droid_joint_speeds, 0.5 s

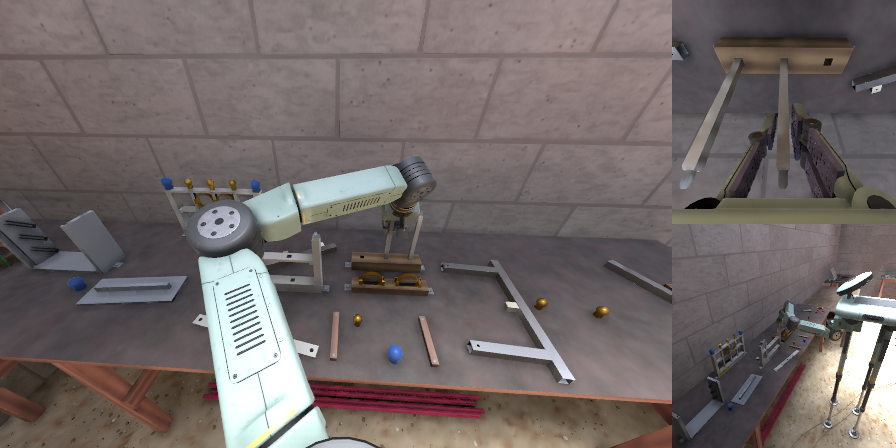R joints -40 107 81 105 101 82 112, 814 -120 165, 53 1 -85, -1 100 0, 19. Torso joints 570. Base. Head 4 35. Camera 244 6 557, 82 6 -57, 7 -100 0

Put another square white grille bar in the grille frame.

[0.00, 0.00, 0.00, 0.01, 0.01, 0.00, -0.01, 1.00, 0.000, 0.000, 0.000, 0.000, 0.00, 0.00]
